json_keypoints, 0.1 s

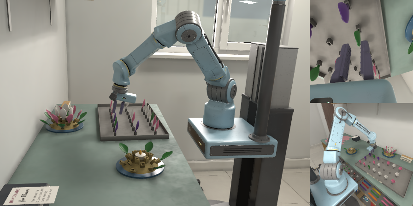R 553 32 112, 18 -4 -98, 98 -8 18, 19. Base. Camera 580 1326 508, -15 -95 -27, -99 14 4
{"arm": {"points": [531.7, 36.6, 229.6, 534.2, 33.7, 108.0, 572.4, 30.6, 115.2]}, "base": [0.0, 0.0, 0.000]}

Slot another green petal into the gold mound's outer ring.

{"arm": {"points": [536.2, 13.5, 224.0, 536.7, 11.3, 102.5, 574.6, 4.8, 109.0]}, "base": [0.0, 0.2, 0.000]}
